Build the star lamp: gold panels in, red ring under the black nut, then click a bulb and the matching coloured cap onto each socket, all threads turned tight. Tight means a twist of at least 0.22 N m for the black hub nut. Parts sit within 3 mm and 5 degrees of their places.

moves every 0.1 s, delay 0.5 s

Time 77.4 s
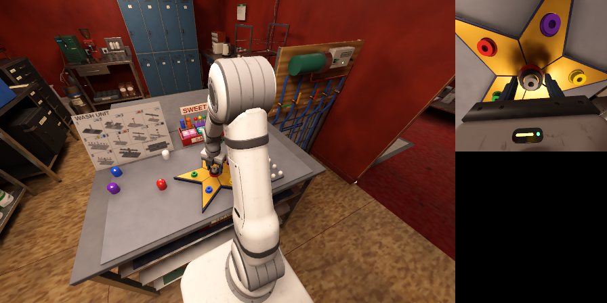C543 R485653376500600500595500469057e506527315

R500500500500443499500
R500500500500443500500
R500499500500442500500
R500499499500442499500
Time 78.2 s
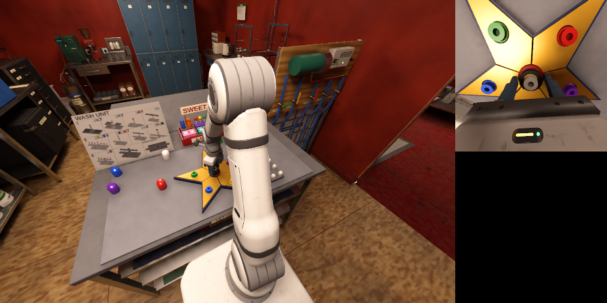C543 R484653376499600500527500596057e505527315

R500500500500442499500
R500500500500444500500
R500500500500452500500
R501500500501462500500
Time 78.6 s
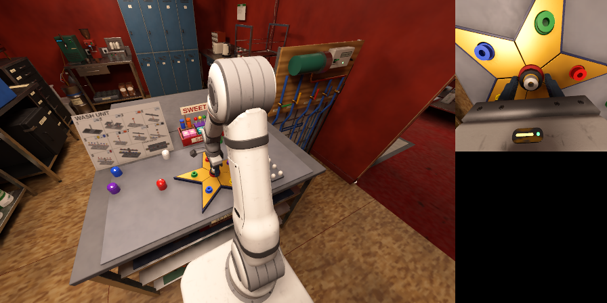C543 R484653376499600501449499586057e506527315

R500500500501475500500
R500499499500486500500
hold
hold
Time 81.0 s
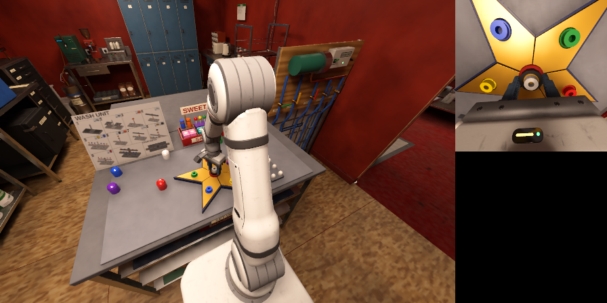C543 R484653376500600500426500568047e505527315

R500500501501557502500
R500500501501557501500
R500500500500558501500
R500500500500558501500
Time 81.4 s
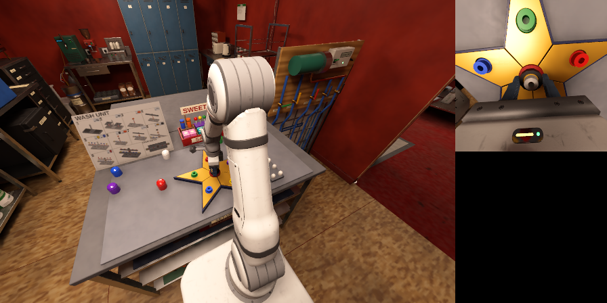C543 R484653376501600500498500600047e505527315

R501500500501557501500
R501500500501557501500
R501500500500558501500
R501500500500558501500
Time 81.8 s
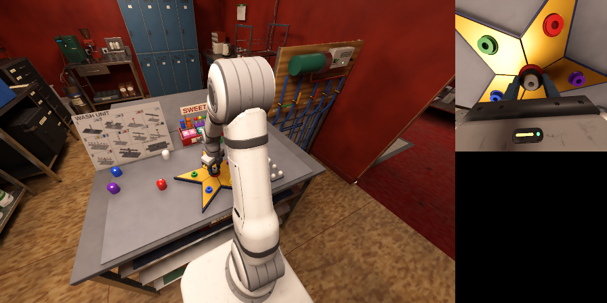C543 R484653376500600500571500571047e505527315

R500500500500558501500
R500500500500557501500
R500500500501557501500
R500500500501558501500
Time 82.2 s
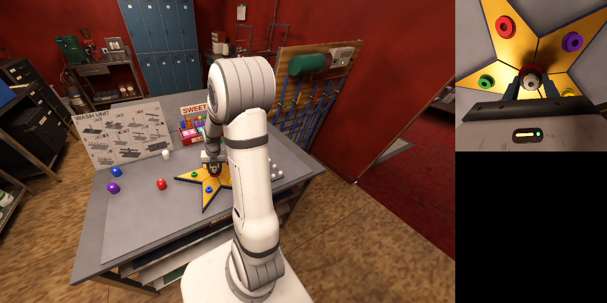C543 R485653376500600500600500498047e505527315

R500500500501558501500
R500500500501557501500
R500500500501557501500
R500500500501558501500
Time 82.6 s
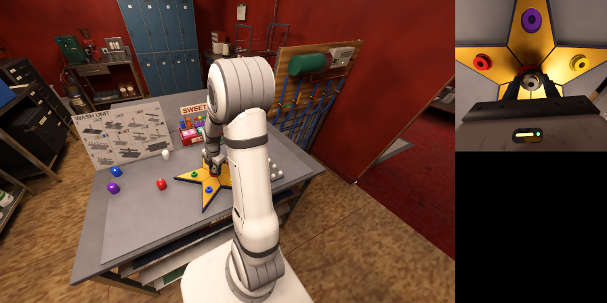C543 R485653376501600500568500426047e505527315

R500500500501556501500
R500500500501549501500
R500500500501539501500
R500500500501525501500
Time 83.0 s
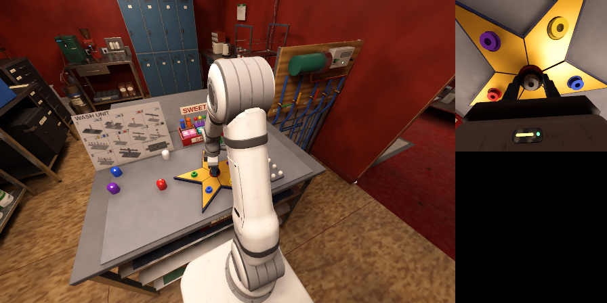C543 R485653376501600500493500400047e505527315

R500500500501513500500
R500500500501505500500
hold
hold
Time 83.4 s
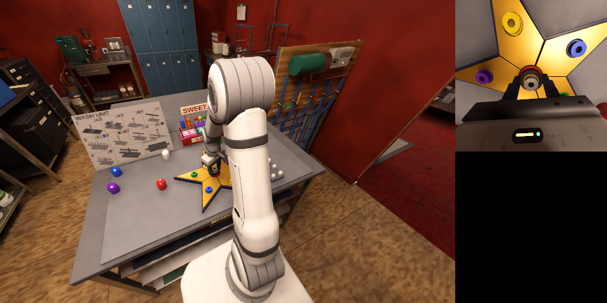C543 R485653376500600499428500430047e505527315

R500500500501500500510
hold
hold
hold
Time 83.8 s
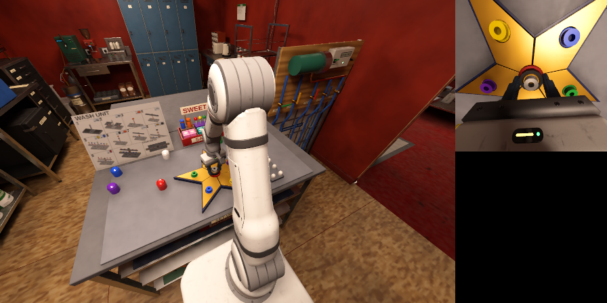C543 R484653376500600500417500444047e505527315

hold
hold
R500499500500488500500
R500499500500474500500
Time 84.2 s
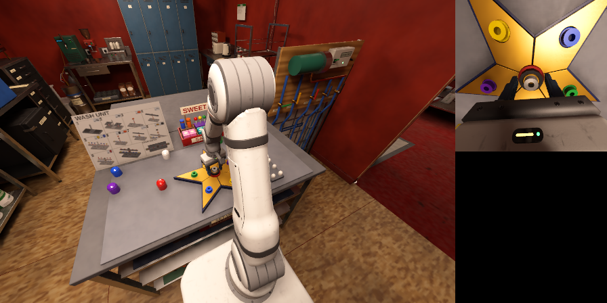C543 R485653376500600500417500444056e505527315

R500500500500459500500
R500500500500449500500
R501500500500444500500
R501500500501442500500
R500500500501442499500
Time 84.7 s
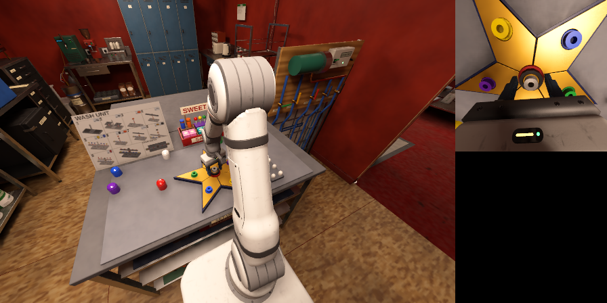C543 R484653376500600500424500435057e505527315

R500500501500442499500
R500500501500443499500
R500500501500443500500
R500499500500443500500
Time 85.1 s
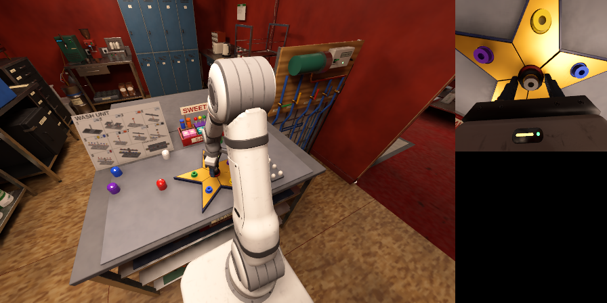C543 R485653376500600500484500401057e506527315

R500499500500442499500
R500500500500442499500
R499500500500442500500
R499500500500443500500
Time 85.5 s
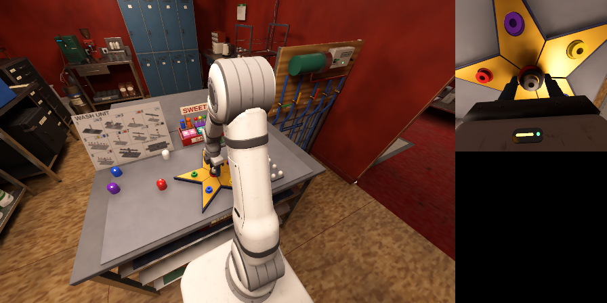C543 R485653376500600501552501415057e506527315

R500500500501443500500
R500500499501443499500
R500500499500442499500
R500500500500442499500
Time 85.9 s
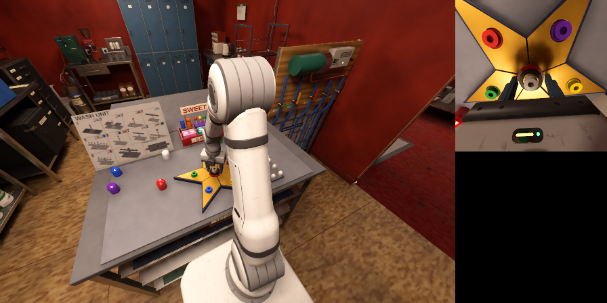C543 R485653376500600500599500489057e505527315

R500500500500443500500
R500499500500443500500
R500499500501442499500
R500500500501442499500
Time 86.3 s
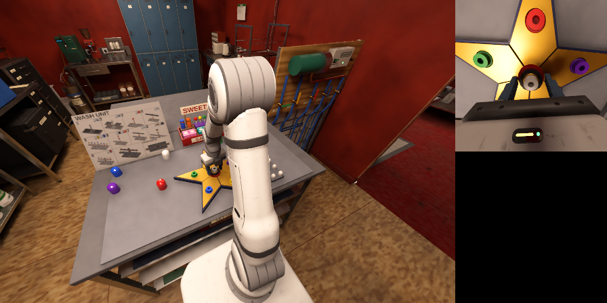C543 R484653376500600501577500564057e505527315

R500500499500443499500
R500500499500443500500
R500500500500442500500
R500500500500442500500
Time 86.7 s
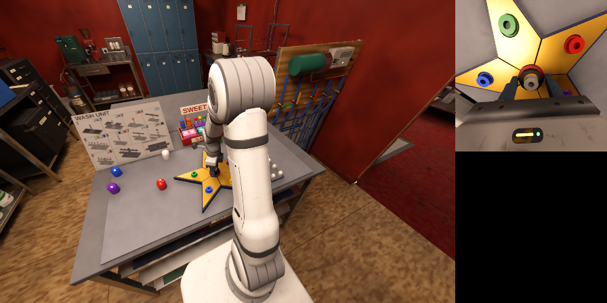C543 R484653376499600500507500600057e505527315

R500500500501444499500
R501500500501452500500
R501499499500462500500
R500499500500475500500
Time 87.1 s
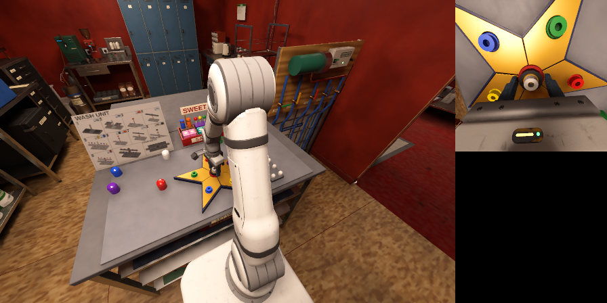C543 R484653376499600500433499574057e505527315

R500500500500487500500
R500500500500495500500
hold
hold
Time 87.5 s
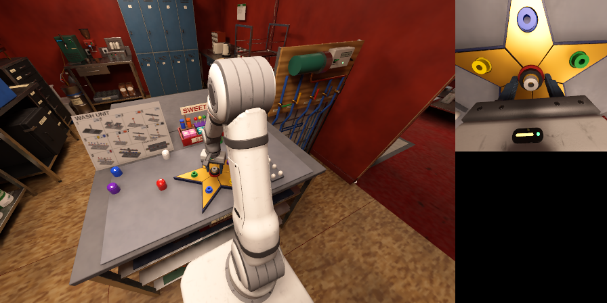C543 R485653376499600501401499511057e506527315

R500500500500500500479
hold
hold
hold
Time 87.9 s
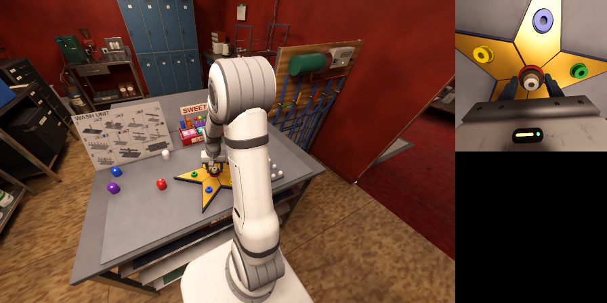C543 R484653376499600500400499493057e506527315

hold
hold
hold
hold
R500500500500512500500
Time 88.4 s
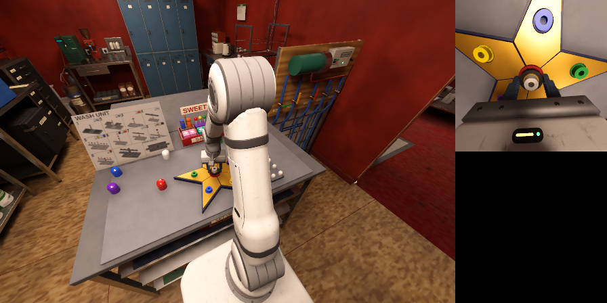C543 R484653376499600500400499493048e506527315

R500500500500527500500
R500500500500542500500
R500500500500551500500
R500500500500556501500
R500500500500557501500
R500500500500557501500
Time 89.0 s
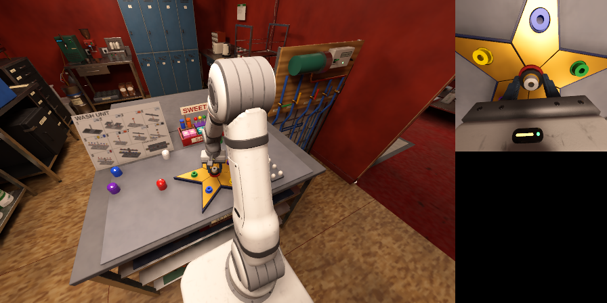C543 R484653376499600500400499498047e506527315

R500500500500558501500
R500500500500558501500
R500500501500558502500
R500500501500557502500
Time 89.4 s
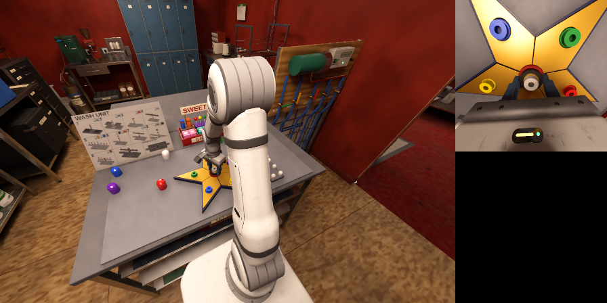C543 R485653376500600501426500568047e505527315

R500500501500557502500
R500500501500558501500
R500500501501558501500
R500500501501558501500
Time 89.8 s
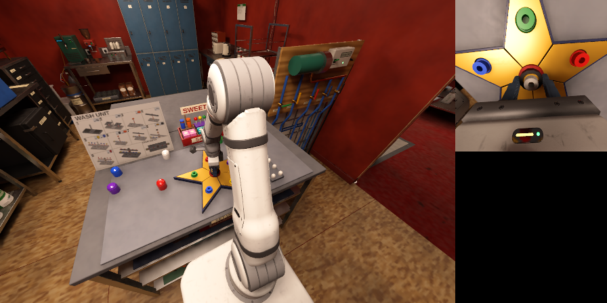C543 R484653376501600500488500599047e505527315

R500500501501558501500
R500500501501558501500
R500500501501557501500
R501500501501557501500
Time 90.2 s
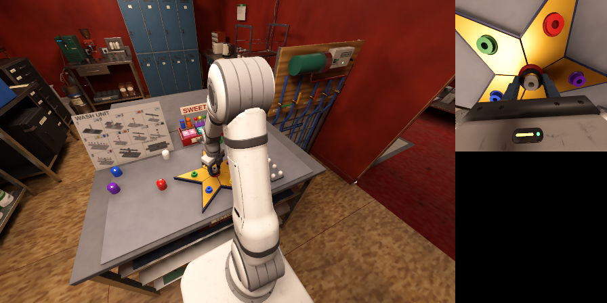C543 R484653376500600500571500571047e505527315

R501500500501558501500
R501500500501558501500
R501500500501557501500
R501500500501557501500
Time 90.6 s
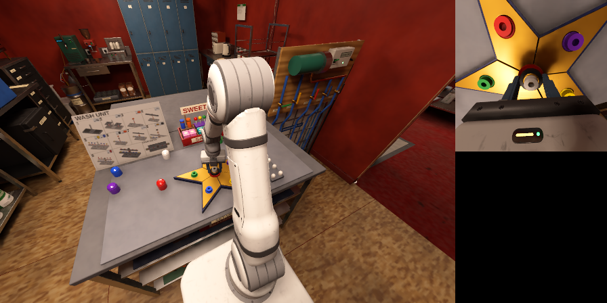C543 R484653376500600500600500507047e505527315

R501500500501558501500
R501500500501558501500
R501500500501558501500
R500500500501558501500
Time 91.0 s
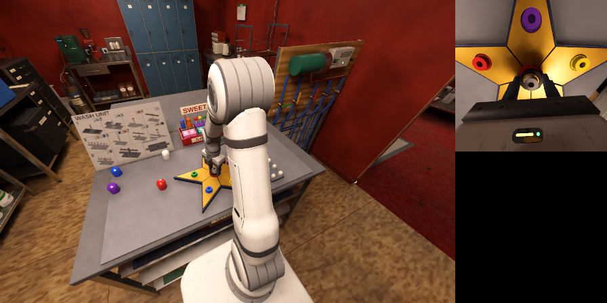C543 R485654376500600500567499426047e505527315

R500500500501556501500
R500500500501548501500
R500500500501538500500
R500500500501525500500
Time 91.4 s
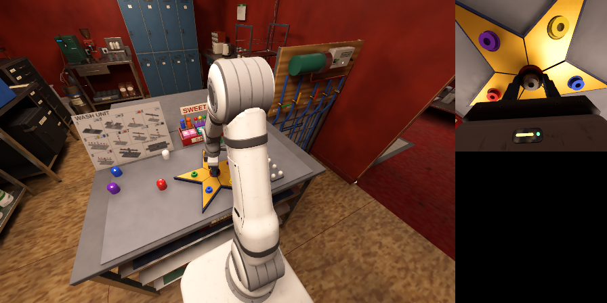C543 R485654376500600499493499400047e505527316

R500500500501514500500
hold
hold
R500500500501500500500
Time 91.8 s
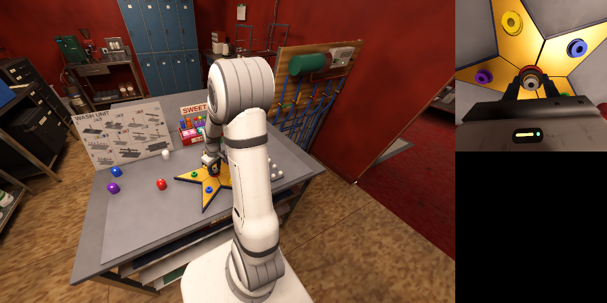C543 R485654376500600500429500430047e505527316

hold
R500500500501500500510
hold
hold
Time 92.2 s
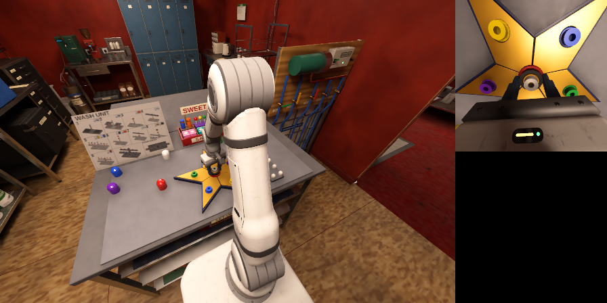C543 R484654376500600500417500444047e505527315

hold
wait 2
R500500500500489500500
R500500500500477500500
R501500500500463500500
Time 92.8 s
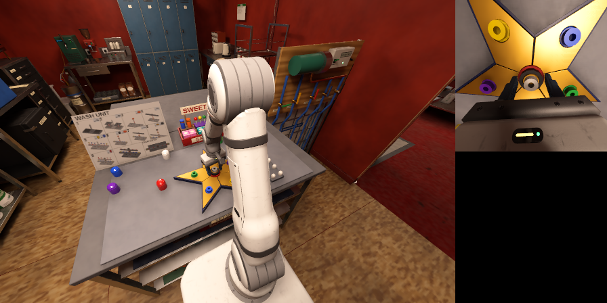C543 R484654376500600500417500444057e505527315

R501499500501455500500
R500499500501450500500
R500500500500449499500
R500500500500449499500
R500500500500449500500
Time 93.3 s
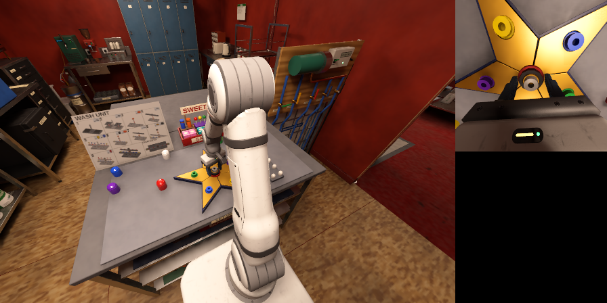C543 R484654376500600500427500432057e505527315

R500499500500449500500
R500500500500448499500
R500500501500448499500
R500500500500449500500
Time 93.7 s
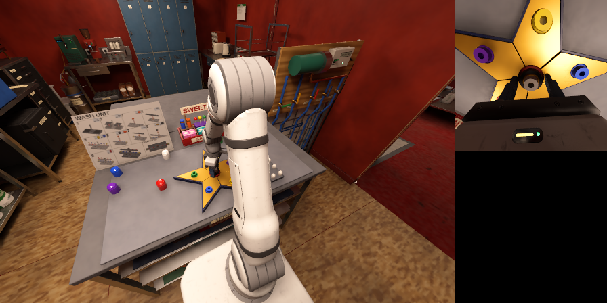C543 R485654376500600501484501401057e505527315

R500500500500449500500
R500500500500450500500
R500500500501457499500
R500500500501466500500
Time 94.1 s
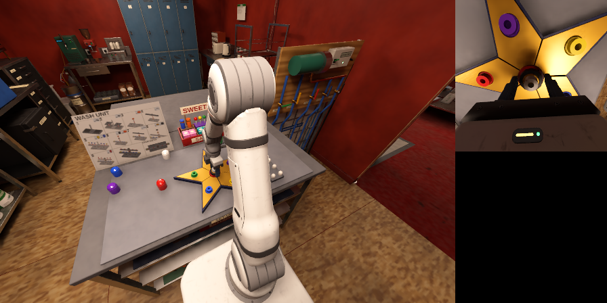C543 R485654376500600501553501415057e505527315

R500499500500478500500
R500499500500488500500
hold
R500500500500499500500
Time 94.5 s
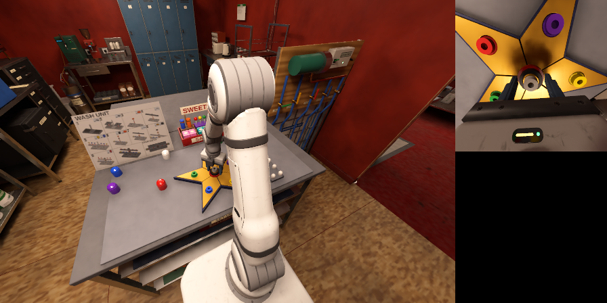C543 R485654376500600500593501463057e505527315

hold
R500500500500500500479
hold
hold
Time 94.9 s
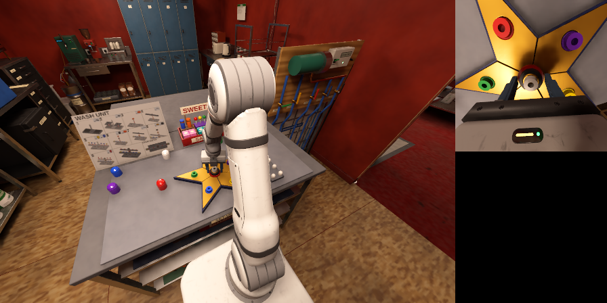C543 R485654376499600501600501505057e505527315

hold
hold
hold
hold
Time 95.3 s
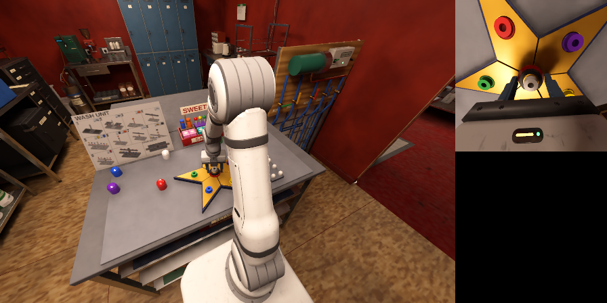C543 R485654376499600501600501507054e505527315

hold
R500500500500512500500
R500500500500526500500
R500500500499540500500
R500500500499549501500
R500500500499555501500
R500500500499556501500
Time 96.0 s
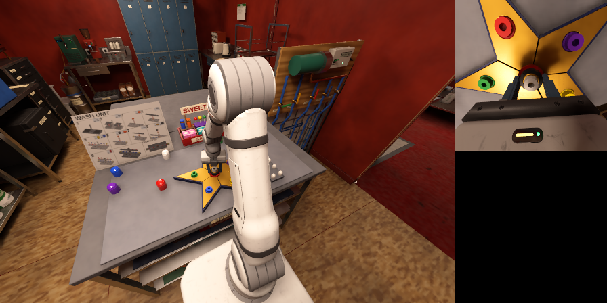C543 R484654376499600501600500507047e505527315

R500500500500556501500
R500500500500555502500
R500500500500548502500
R500500500500539502500
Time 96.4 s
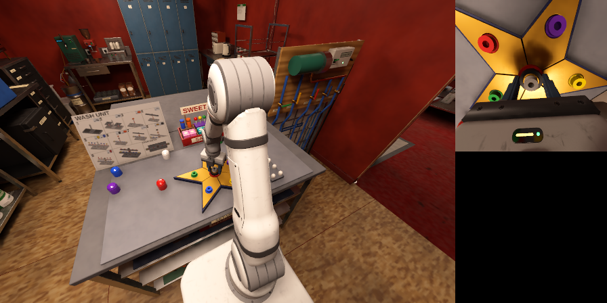C543 R485654376500600501591500459047e505527315

R500500500500529501500
R500500500500523501500
R500500500500518501500
R500500500500514501500
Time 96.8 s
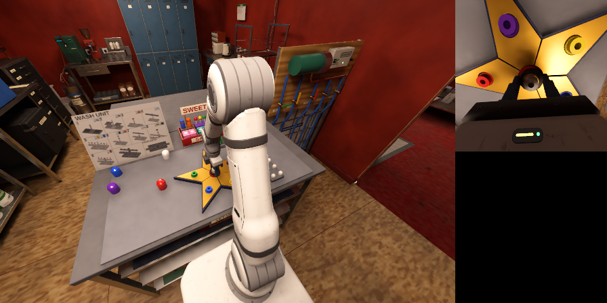C543 R485654376501600501535500407047e505527315

hold
R500500500501504500500
hold
hold
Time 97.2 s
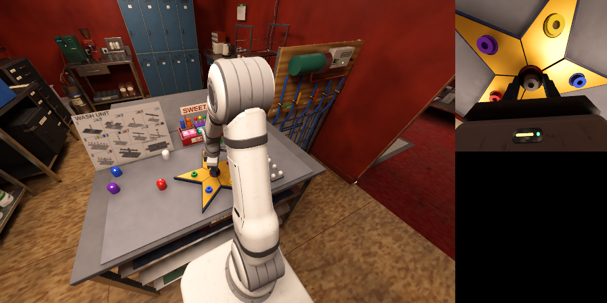C543 R485654376500600500492500400047e505527315

R500500500501502500510
hold
hold
hold
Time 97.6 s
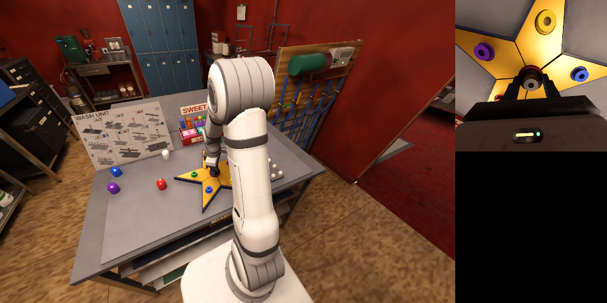C543 R485654376500600500481500402047e505527315

hold
hold
R500489500
R503478501
R517474504500501500500
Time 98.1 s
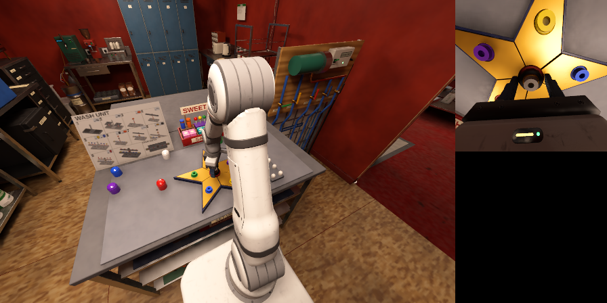C543 R485654376500600501480501402057e505527315

R534479508499502500478
R548487513499503500500
R553493514500503500500
R555497514500503500500
R555499514500503500500
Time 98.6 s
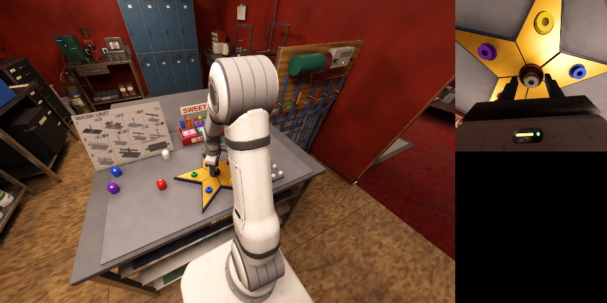C543 R485650376500600501479501402057e507526312

R556501515500503499500
R556503515500503499500
R555505515500503499500
R554506514500503499500
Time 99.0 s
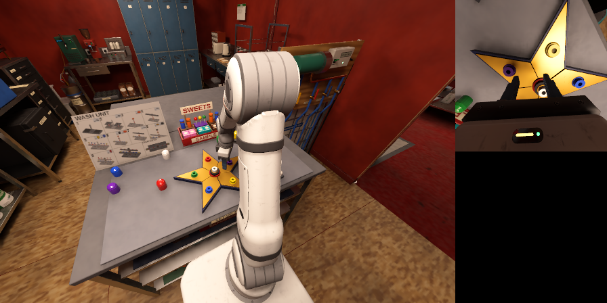C543 R502644381500600500476500403046e513524310

R547507512500503499500
R538507509
R525507506500502499500
R516506504
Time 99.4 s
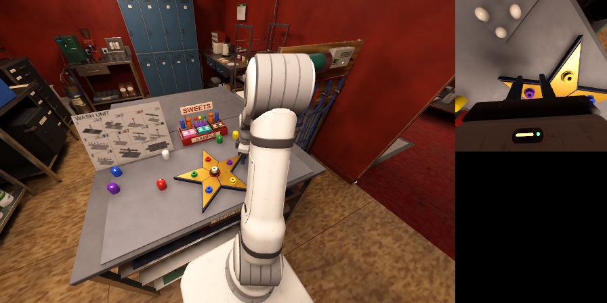C543 R524644386499600500472500404035e521526314

R508504503
hold
R500501500
R500501500
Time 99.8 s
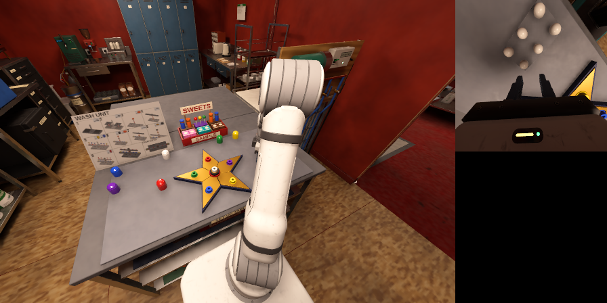C543 R542646391499600500468500405035e528529320

R500501500
hold
hold
R500508501
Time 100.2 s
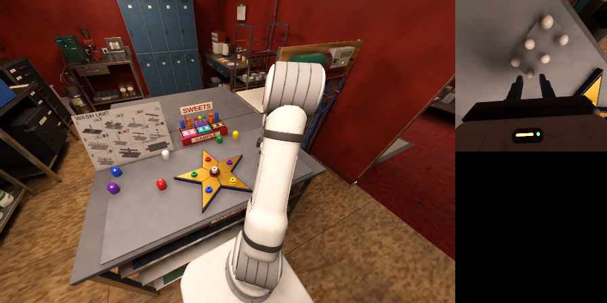C543 R548648392500600500467500406035e530530323

R501516502
R501519501
R500515500500500500489
R500510500
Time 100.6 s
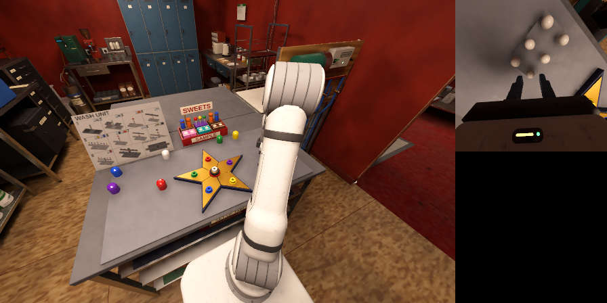C543 R548649392500600500467500406035e530530323

R500508500
hold
hold
hold
